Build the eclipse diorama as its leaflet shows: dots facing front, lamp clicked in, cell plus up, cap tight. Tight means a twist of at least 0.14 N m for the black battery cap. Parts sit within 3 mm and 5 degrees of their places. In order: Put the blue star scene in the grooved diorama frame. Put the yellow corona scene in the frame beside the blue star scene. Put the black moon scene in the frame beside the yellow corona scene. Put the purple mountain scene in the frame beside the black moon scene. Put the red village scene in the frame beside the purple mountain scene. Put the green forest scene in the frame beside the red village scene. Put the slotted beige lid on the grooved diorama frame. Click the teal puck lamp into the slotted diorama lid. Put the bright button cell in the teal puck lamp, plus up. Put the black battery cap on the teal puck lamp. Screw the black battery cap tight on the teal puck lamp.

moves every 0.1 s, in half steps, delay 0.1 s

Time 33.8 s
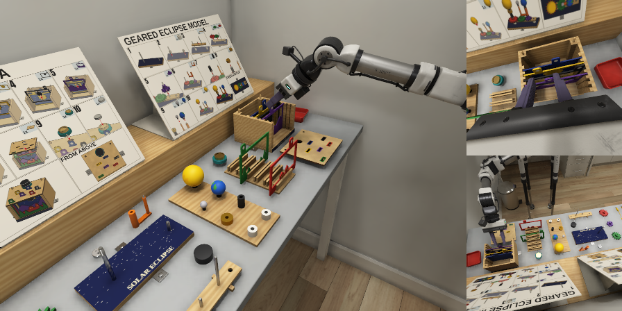C534 R527598461445574539557500582036e636569394

R516492388
R515496385497500497500
R516504383497500497500
R516510383497498497500
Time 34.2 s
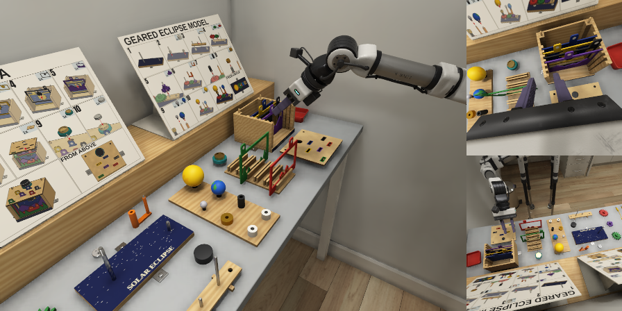C534 R530595440447575538558500582036e645570390

R516518394497498497500
R513522410497500497500
R508528438
R504534463
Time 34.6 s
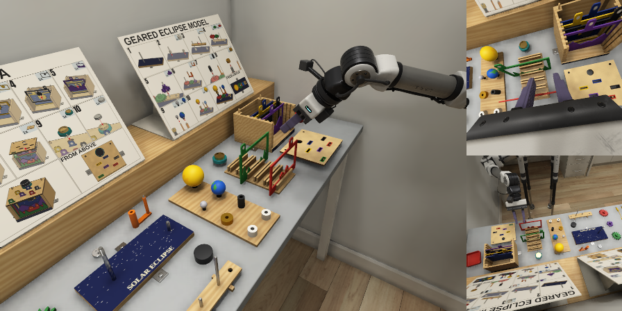C534 R533598419448577537557499582036e651572385

R502534486
R500530496
R500518500
hold
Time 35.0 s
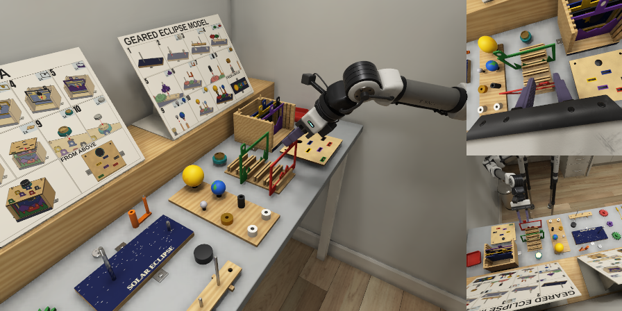C534 R533603414448577537558500582036e652576383

hold
hold
R500500500500500500464
hold
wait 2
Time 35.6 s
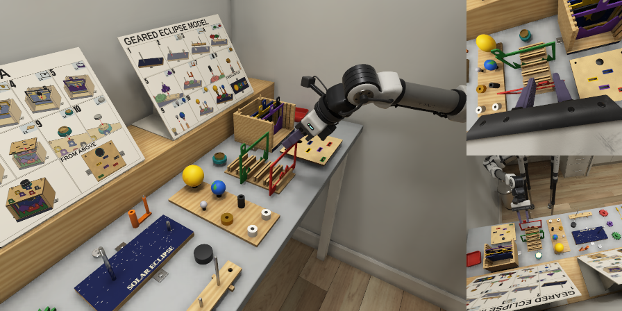C534 R533605414448577537558500582027e652577383

hold
hold
R500490500
R500470500
R500448504
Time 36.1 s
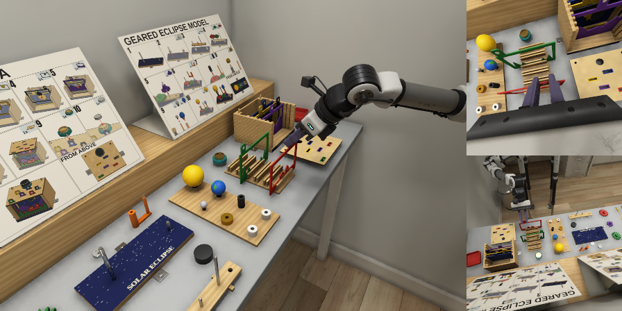C534 R533604414448577537558500582019e652576383

R500434511
R501426529
R500426552
R502432574
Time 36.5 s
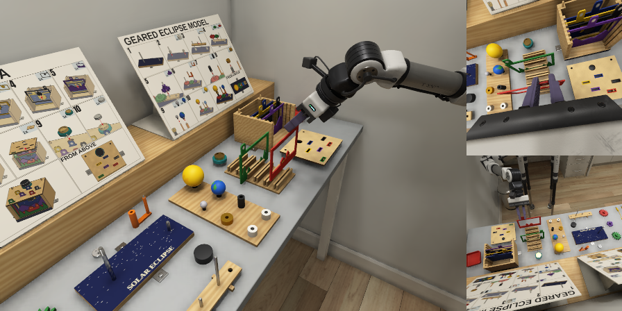C534 R534594415448577537558500582019e651569386

R502444590
R503456597
R504466601
R502474605
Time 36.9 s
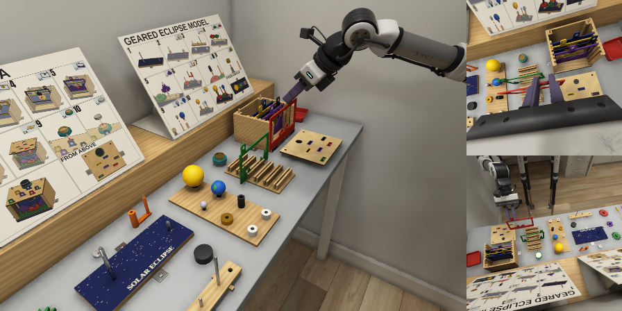C534 R534582431448578536558500582019e647562390

R504480606
R504486606
R504492606
R505498597
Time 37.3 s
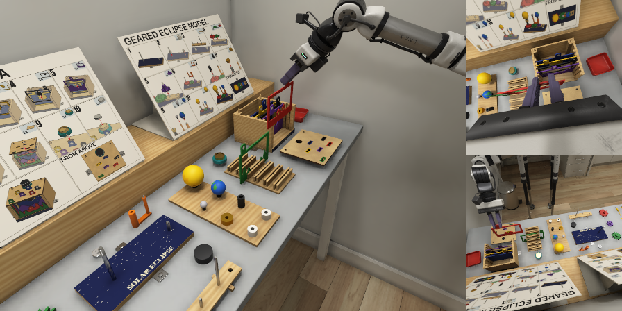C534 R535577454448578536557500582019e641558394

R504504584
R503510562
R500516537
R501516518
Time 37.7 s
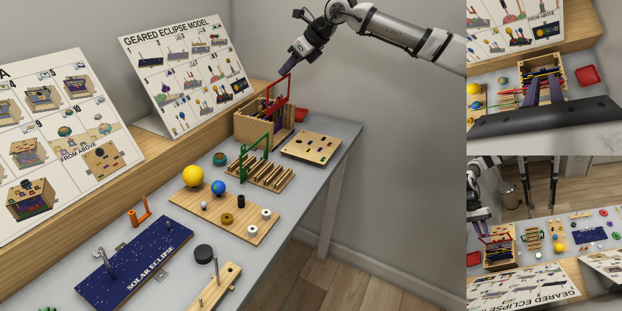C534 R536577471448578536557500582019e634557397

hold
hold
hold
hold
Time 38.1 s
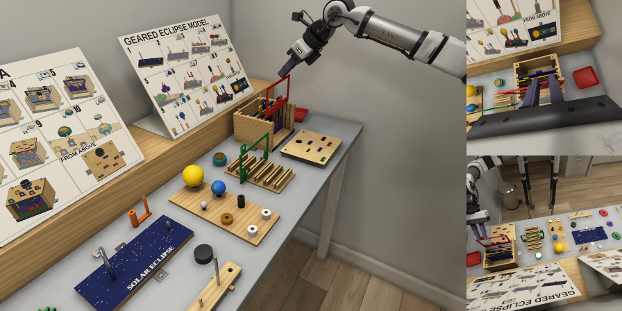C534 R536579473449578536558500582019e633557397

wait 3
R498508499
R498518499
R498526499
R500528500
R500538500
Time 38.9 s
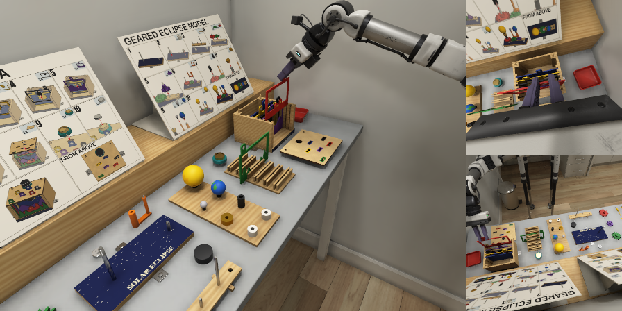C534 R536582473449578536558500582019e633559397

R500552500
R500568500
R502574501
R502568501
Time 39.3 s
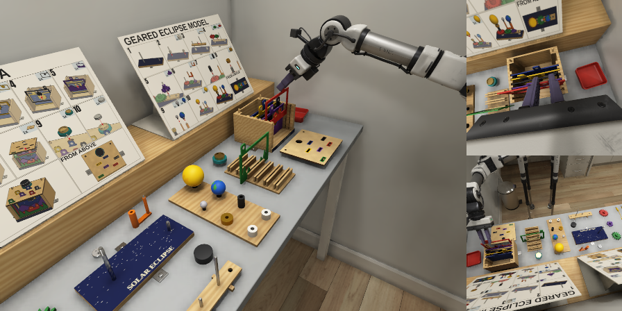C534 R536592473449578536557500582019e634564396

R502556501
R502538501
R500528500
R500514500
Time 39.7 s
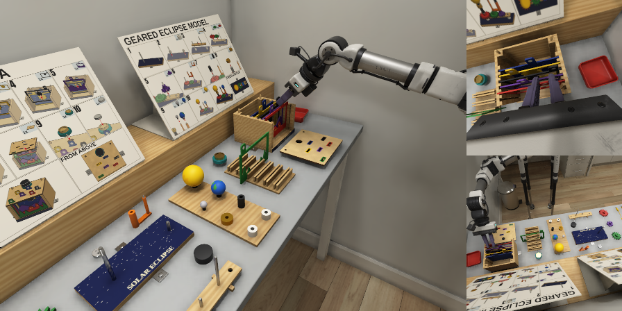C534 R536604473449578536557500582019e634570394

hold
hold
hold
R500502500498500499517
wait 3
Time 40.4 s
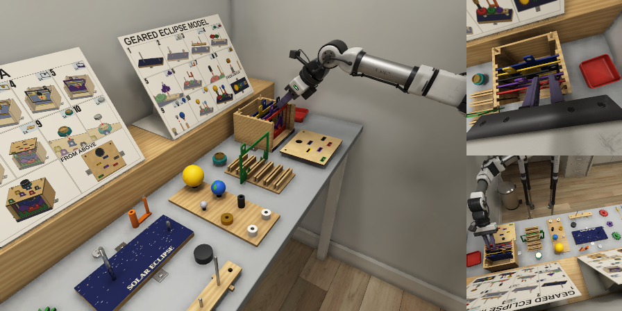C534 R536605473448577536557500582019e634571394

hold
hold
R500488500
R499468497
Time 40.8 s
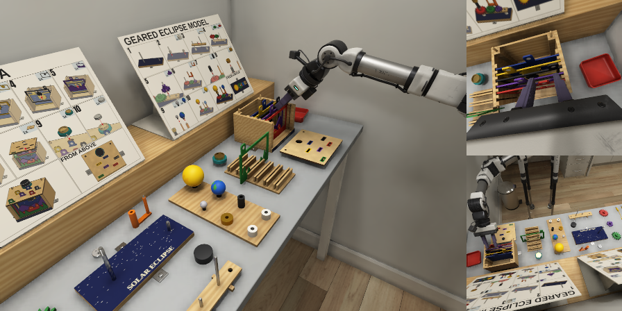C534 R536605473449578536557500582036e634571394

R492452484
R481446462e506486500
R468454437e507492499
R456462417502500501500e504494500
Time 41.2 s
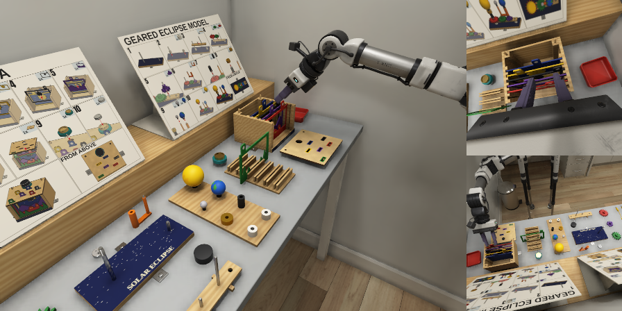C534 R535599471449578536557500582036e635568395

R450472406e504492500
R448482401
R448488401499500502500
R447496398
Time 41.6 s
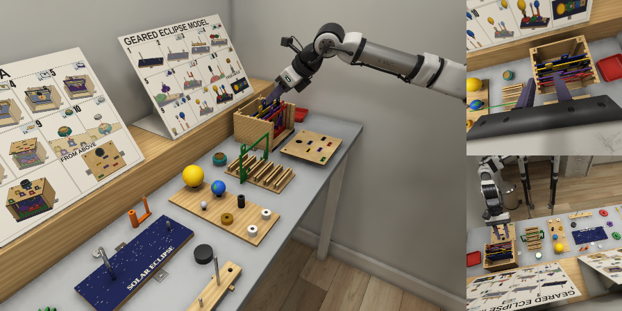C534 R525591452448577538558499582036e635566395

R447500398
R447506398501498503500
R448512401
R449518399
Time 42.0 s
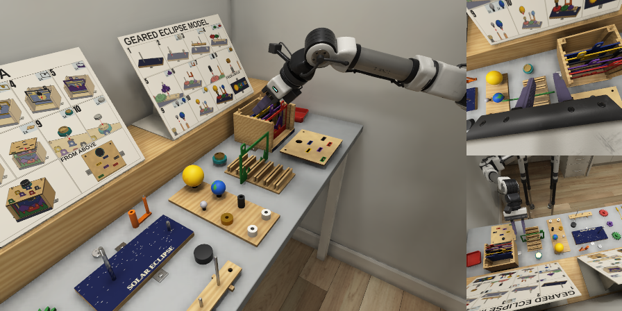C534 R516590434447576538558500582036e631567396

R450526406500500500500
R455536414
R468544437
R480546464
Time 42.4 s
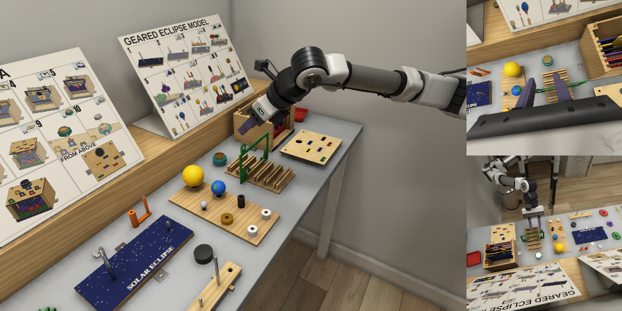C534 R504595413446575538558500582036e623570398

R493542486
R498536495
R500522500
R500510500
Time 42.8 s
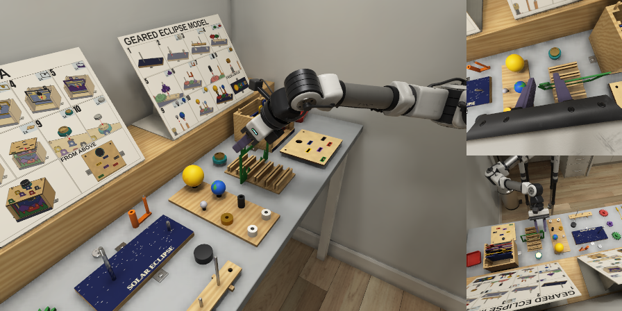C534 R502604408446575538558500582036e621575397

hold
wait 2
R500500500500500500464
hold
hold
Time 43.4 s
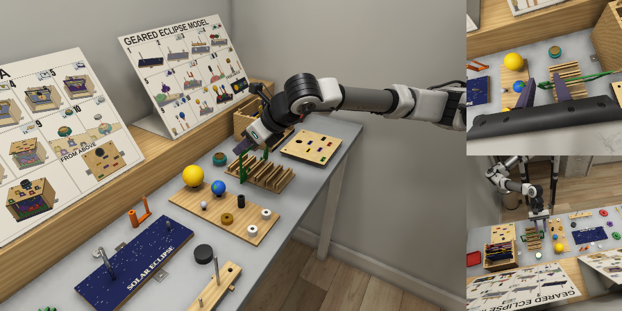C534 R502605408446575538557500582036e621576397

hold
hold
hold
R500490500
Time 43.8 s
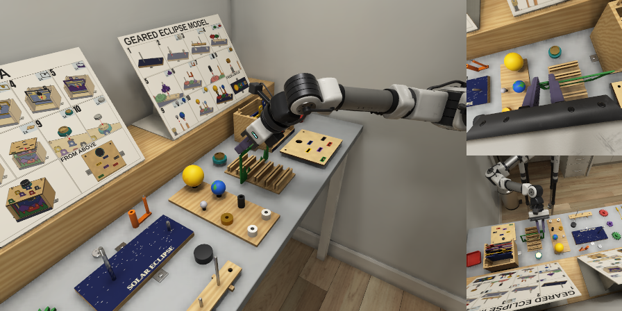C534 R502605408446575538557500582019e621576397

R500470500
R500448500
R500432500
R502420505
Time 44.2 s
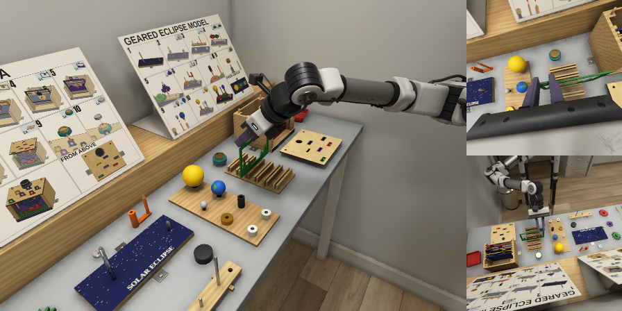C534 R502600408446575538558500582019e621573398

R506412511
R516416528
R526430547
R536452569
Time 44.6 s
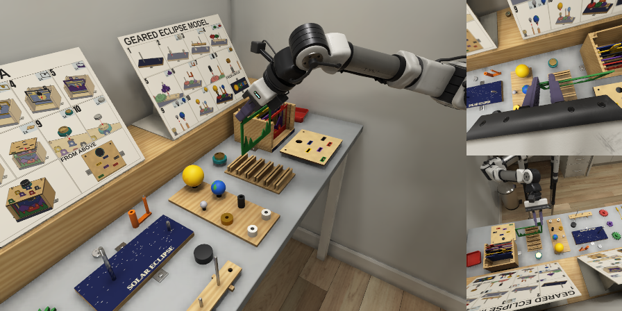C534 R504581412446575538558500582019e620564400

R543470585
R548482593
R550490594
R550498594
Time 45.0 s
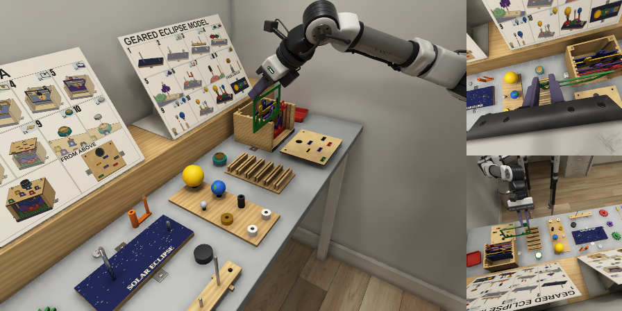C534 R513576429447576538557500582019e627561399

R550502594
R545506586
R539508572
R528512553
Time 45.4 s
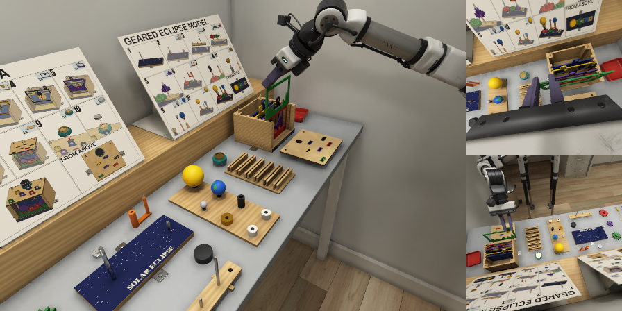C534 R522576446447576537557500582019e633562397

R517516533
R508514516
R502508505
hold
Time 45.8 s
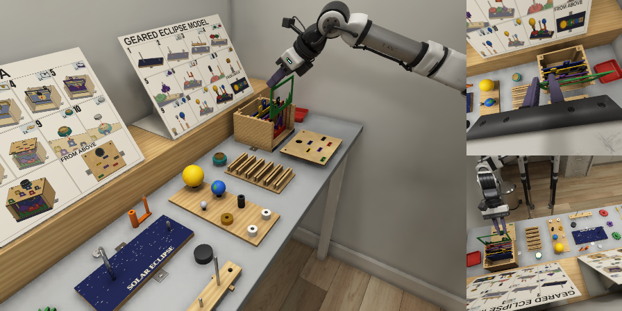C534 R525579452447576538557500582019e634564396

hold
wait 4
R499508502
R497518501
R497526501498500499500
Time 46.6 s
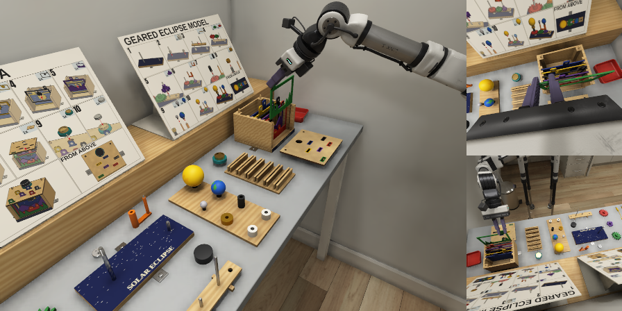C534 R525579452447576538557500582019e634564396

R500530500
R502540501
R502554501
R500566500
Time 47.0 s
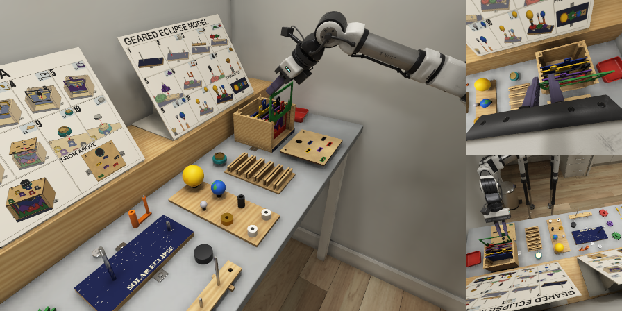C534 R525586453447576537557500582019e635567395

R500572500
R500564500
R502554501
R502538501
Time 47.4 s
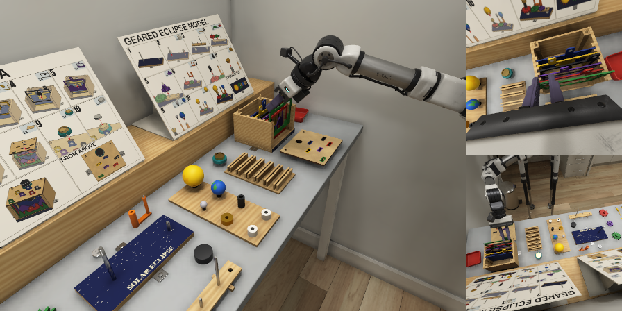C534 R525599453447576537557500582019e635574393

R502526501
hold
R500506500
hold
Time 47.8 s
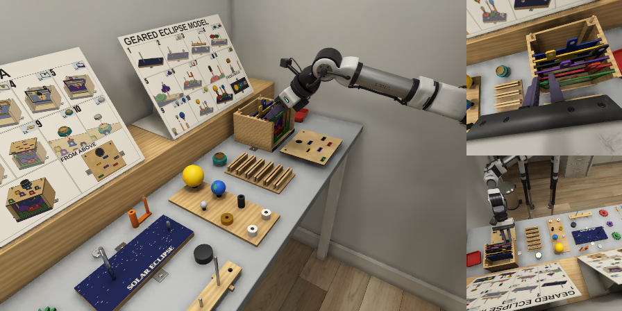C534 R525605452447576537557500582019e636577391

hold
R500500500500500500514
R500500500500500500511
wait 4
R500492500
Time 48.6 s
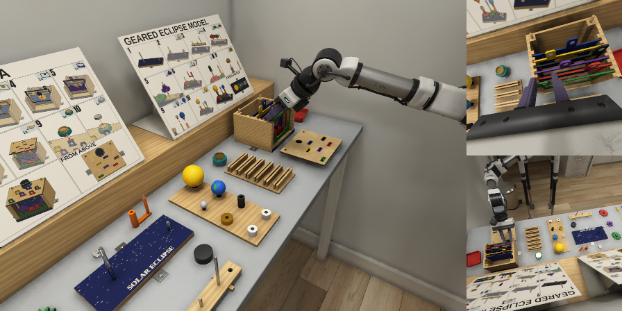C534 R525605452447576537557500582030e636577391

R500474500
R510468496499502502500
R526478489497504503500
R541496484492508510500
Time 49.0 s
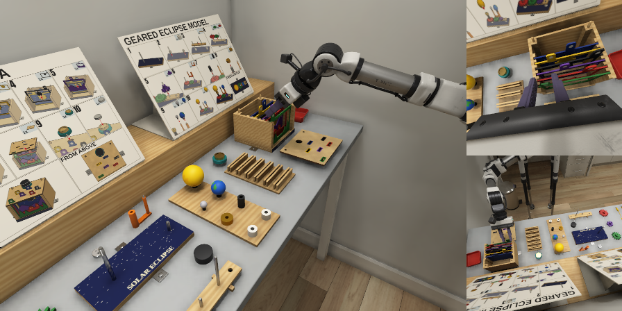C534 R525602453447576537557500582030e636576392

R549506481488512519500
R550514479483516525500
R547516480480518527500
R542516483480518528500
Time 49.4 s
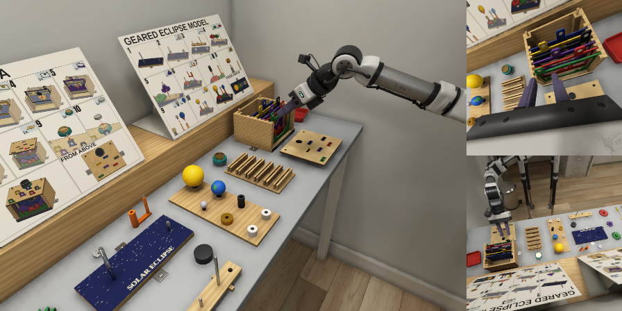C534 R534601449442573537562510578030e645582385

R538514486480518528500
R536514487480520528500
R533514488480520528500
R533514488480520528500
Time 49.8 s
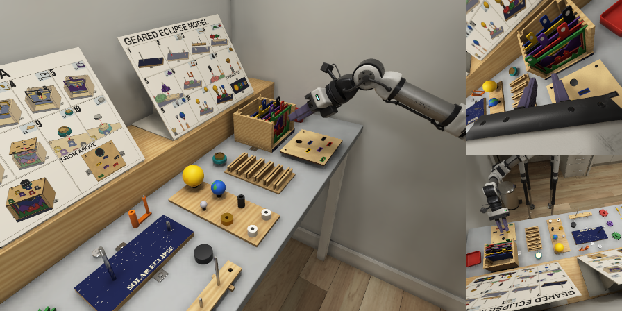C534 R542604446433566535567533566030e651594373

R533514488480518528500
R533514488480518527500
R531514489480520527500
R530514491480520528500
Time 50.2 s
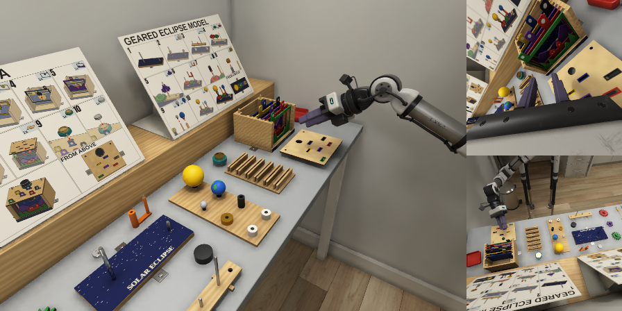C534 R549607443425555536566557549030e653605361

R531514489480518528500
R532514490480518528500
R532516490480520528500
R532518490480520528500
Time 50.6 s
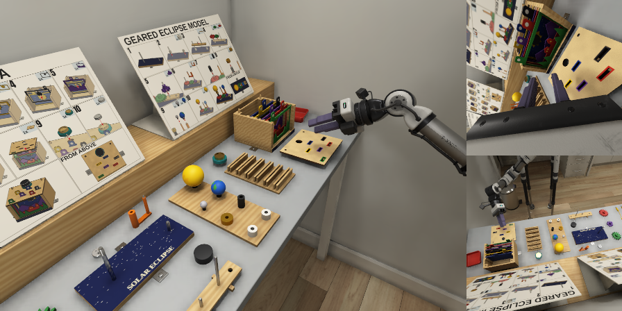C534 R555609441420545540558575531030e652614349

R534518490480520527500e465550432
R534518490480518527500e445558430
R537520489480518528500e421562429
R539524488480520528500e417556429
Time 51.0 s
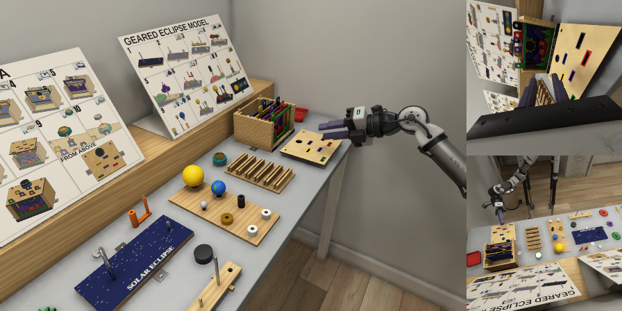C534 R562613438418535546545588512030e644625335

R542526487480520528500e424542432
R544530488481518525500
R544536488484516524500e449520446
R537538489489512517500e463514459
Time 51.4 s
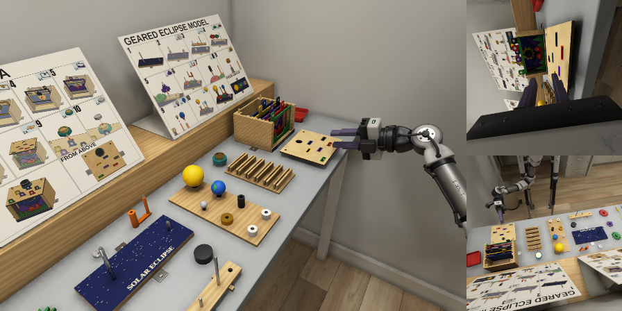C534 R570617436419525553527596495030e629634321

R525534493492506510500e476508475
R512526496e487504490
R504514500e493502497
R502504501500500500500e496500498
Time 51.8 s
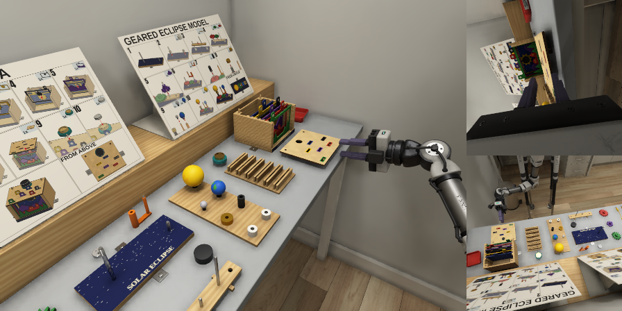C534 R576624435420522556518598488030e623636315

hold
hold
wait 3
R493504501
R485506505e509498504
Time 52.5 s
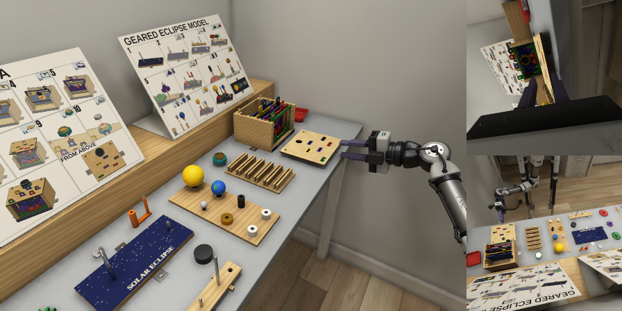C534 R576624435420522556518598488030e623636315

R480508507e515498506
R482506508e515496506
R484504508e510498508
R485502509e511496511
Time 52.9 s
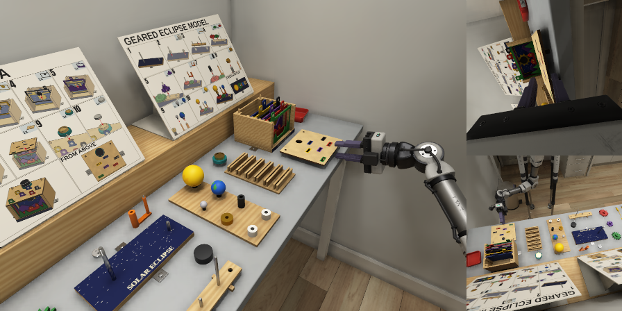C534 R573626436420522556518598488030e625636316

R485502511e513496512
R485500509e511496511
R491500507e506498507
hold
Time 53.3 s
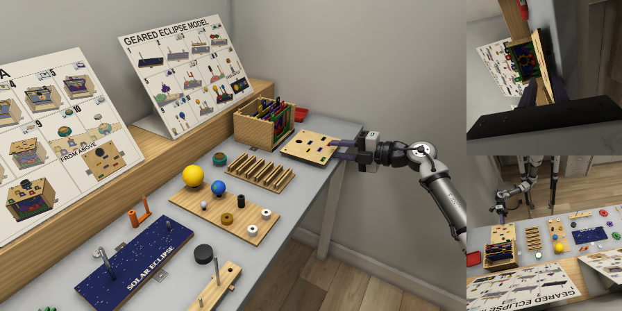C534 R570626438420522556518598488030e627635318

hold
hold
R500500500502498501470
hold
R500500500500500500500
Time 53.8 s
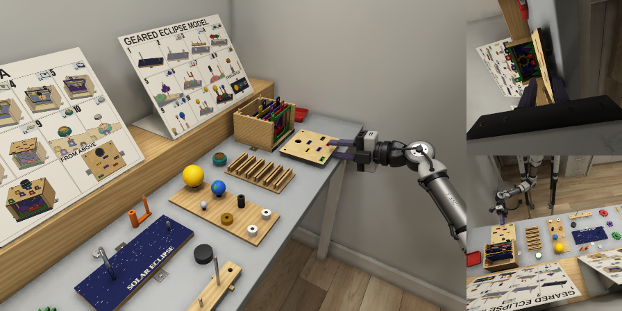C534 R569626438420521556518598488030e627635318

hold
hold
hold
hold
